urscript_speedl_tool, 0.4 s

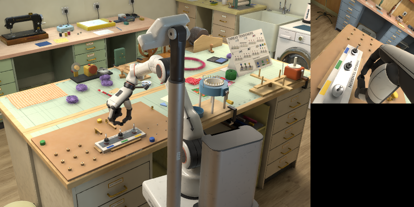R -181 962 1668, 6 99 -10, -84 0 -54, 4, tips 24 48 155, 25 83 157, 9 63 90, -14 59 81, -31 59 73. Base. Camera 1042, 0 45 89, 100 0 0

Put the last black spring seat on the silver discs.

speedl(in_tool([0.095, -0.106, -0.048, -0.05, 0.01, 0.36]), a=5)
rq_move(255)
set_thumb([0.000, 0.000, 0.000])
set_index([0.000, 0.000, 0.000])
set_middle([0.000, 0.003, -0.003])
set_ring([-0.002, 0.004, -0.003])
set_little([-0.001, 0.002, -0.001])
set_base([0.000, 0.000, 0.000])
